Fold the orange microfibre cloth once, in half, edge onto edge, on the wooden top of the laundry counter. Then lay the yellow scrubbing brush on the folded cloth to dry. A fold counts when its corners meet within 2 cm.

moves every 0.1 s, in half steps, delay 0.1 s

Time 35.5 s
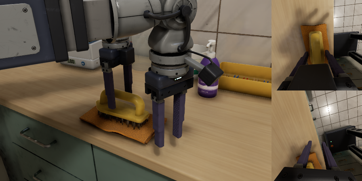C526 R511580349500600500420500441036e488518339 L485580390500600500445500416060e460518383

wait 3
R498490501e500492500 L498490501e500492500
R498476501e500478500 L498476501e500478500
R498458501e500462500 L498458501e500462500
R498444501e500452500 L498444501e500452500
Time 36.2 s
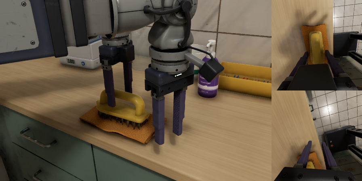C526 R511578349500600500419500441036e488516339 L485578390500600500445500417060e460516383

R498434501e500448500 L498434501e500448500
R500434500e500450500 L500434500e500450500
R500436500e500450500 L500436500e500450500
R497434500e500450500 L500436500e499450498
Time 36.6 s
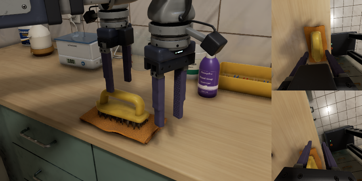C526 R511568349500600500420500441036e488506339 L485568390500600500445500416060e460506384

R497436500e499450498 L497436500e499450498
R498436501e500450500 L497436500e499450498
R498436501e500452500 L498436501e499452498
R498440501e500452500 L498442501e500452500
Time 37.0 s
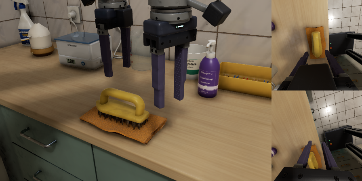C526 R511558349500600500420500441036e488496339 L485558389500600500445500416060e460496383

R498452501e500454500 L498452501e500454500
R498470501e500472500 L498470501e500472500
L498488501
hold
